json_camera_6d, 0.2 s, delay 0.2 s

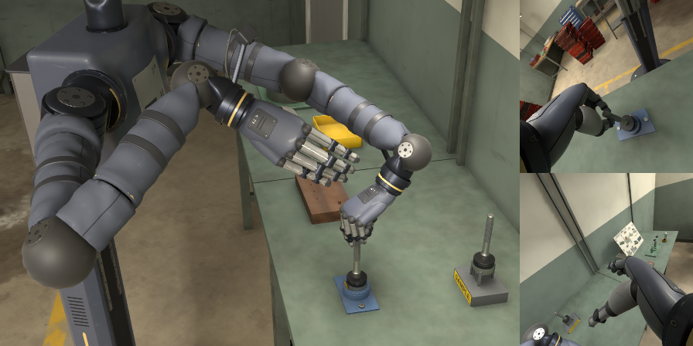R 105 -42 1041, 75 29 59, 46 42 -79, 96, tips 15 -12 123, 21 106 124, 4 106 125, -13 107 122, -28 104 102. L 203 139 1416, 4 85 52, 95 -19 24, 1, tips 16 -35 124, 16 -58 126, 7 -45 63, -10 -42 56, -22 -42 50. Base. Camera 1023, -5 -85 -53
{"right": {"position": [0.105, -0.042, 1.041], "rotation": [0.479, -0.859, -0.182, 0.455, 0.420, -0.785], "gripper": 0.096, "thumb": [0.015, -0.012, 0.123], "index": [0.021, 0.106, 0.124], "middle": [0.004, 0.106, 0.125], "ring": [-0.013, 0.107, 0.122], "little": [-0.028, 0.104, 0.102]}, "left": {"position": [0.203, 0.139, 1.416], "rotation": [-0.301, -0.485, 0.821, 0.952, -0.193, 0.235], "gripper": 0.001, "thumb": [0.016, -0.035, 0.124], "index": [0.016, -0.058, 0.126], "middle": [0.007, -0.045, 0.063], "ring": [-0.010, -0.042, 0.056], "little": [-0.022, -0.042, 0.050]}, "base": [0.000, 0.000, 0.000]}

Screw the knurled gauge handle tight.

{"right": {"position": [0.105, -0.043, 1.042], "rotation": [0.478, -0.859, -0.181, 0.456, 0.419, -0.785], "gripper": 0.096, "thumb": [0.015, -0.012, 0.123], "index": [0.021, 0.106, 0.124], "middle": [0.004, 0.106, 0.125], "ring": [-0.013, 0.107, 0.122], "little": [-0.028, 0.104, 0.102]}, "left": {"position": [0.203, 0.138, 1.417], "rotation": [-0.251, -0.500, 0.829, 0.967, -0.173, 0.188], "gripper": 0.000, "thumb": [0.016, -0.046, 0.121], "index": [0.018, -0.046, 0.122], "middle": [0.007, -0.045, 0.063], "ring": [-0.010, -0.042, 0.056], "little": [-0.022, -0.041, 0.051]}, "base": [0.000, 0.000, 0.000]}
